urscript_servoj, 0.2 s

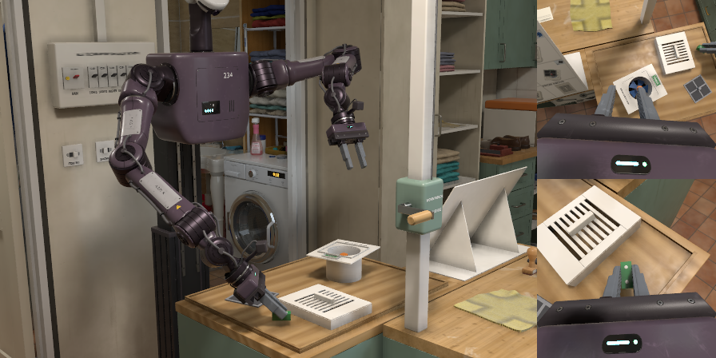R joints 41 34 -52 47 -40 8 -150, 649 -226 43, 48 52 -71, 74 -67 0, 17. L joints 113 62 -114 124 -57 -15 -50, 515 196 323, 51 -16 -85, -31 -95 0, 35. Torso joints 915. Base. Camera 1708 -1192 648, -74 65 -20, 66 75 -2
servoj([0.7136, 0.5877, -0.9034, 0.8233, -0.6989, 0.1389, -2.6258]) # right
rq_move(216) # right
servoj([1.9740, 1.0882, -1.9871, 2.1567, -0.9993, -0.2536, -0.8814]) # left
rq_move(174) # left
set_torso([0.915])
set_base([0.000, 0.000, 0.0000])

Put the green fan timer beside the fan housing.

servoj([0.6035, 0.6595, -0.8369, 1.1023, -0.6476, -0.0290, -2.4892]) # right
rq_move(254) # right
servoj([1.9747, 1.0912, -1.9872, 2.1588, -0.9994, -0.2538, -0.8823]) # left
set_base([0.000, 0.000, 0.0002])
